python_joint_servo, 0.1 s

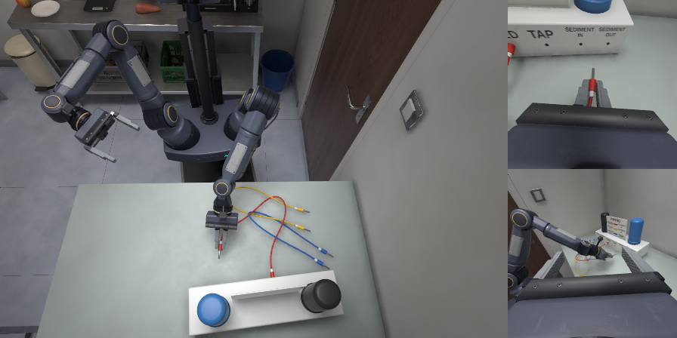R joints 13 -20 -18 104 57 84 91, 344 -265 389, 57 80 -18, 80 -60 -8, 110. L joints -27 46 -1 94 77 -20 99, 624 -33 73, 74 -21 -63, -25 -97 2, 13. Torso joints 400. Base. Camera 881 -1 1130, -45 12 -88, 19 98 4
right.servo_j([0.229, -0.352, -0.310, 1.820, 0.988, 1.461, 1.580])
right.gripper.move(0.110)
left.servo_j([-0.467, 0.802, -0.010, 1.644, 1.349, -0.358, 1.723])
left.gripper.move(0.013)
torso.move(0.400)
base.move(0.000, 0.000, 0.000)

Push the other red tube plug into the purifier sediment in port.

left.servo_j([-0.481, 0.890, -0.026, 1.550, 1.312, -0.476, 1.834])
left.gripper.move(0.000)
